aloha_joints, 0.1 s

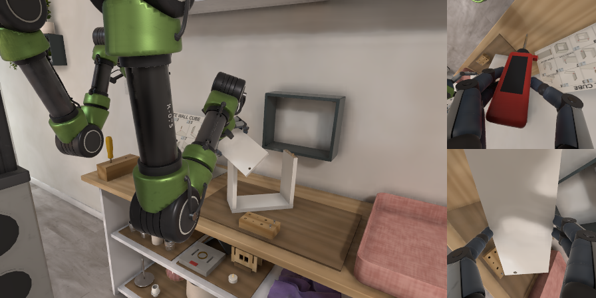R joints -10 -1 132 23 -111 32, 525 -91 1066, 79 19 -58, 60 -42 68, 93, tips 0 -55 145, 12 55 147, -12 55 147. L joints 15 17 139 0 -113 -138, 503 271 1175, 29 -37 -88, 70 71 -7, 35, tips 0 20 141, 12 -33 148, -12 -32 148. Torso joints 685. Base. Camera -209 -552 1314, 79 53 -30, 56 -83 1
[0.261, 0.297, 2.434, 0.007, -1.964, -2.416, 0.27, 0.000, 0.020, 0.141, 0.012, -0.033, 0.148, -0.012, -0.032, 0.148, -0.183, -0.023, 2.301, 0.408, -1.931, 0.562, 0.74, 0.000, -0.055, 0.145, 0.012, 0.055, 0.147, -0.012, 0.055, 0.147, 0.685, 0.000, 0.000, 0.000]

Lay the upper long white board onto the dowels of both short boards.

[0.262, 0.299, 2.435, 0.008, -1.968, -2.417, 0.16, 0.000, -0.012, 0.122, 0.012, 0.002, 0.135, -0.012, 0.001, 0.137, -0.113, 0.069, 2.218, 0.627, -1.935, 0.927, 0.62, 0.000, -0.012, 0.139, 0.012, 0.019, 0.144, -0.012, 0.019, 0.144, 0.685, 0.000, 0.000, 0.000]
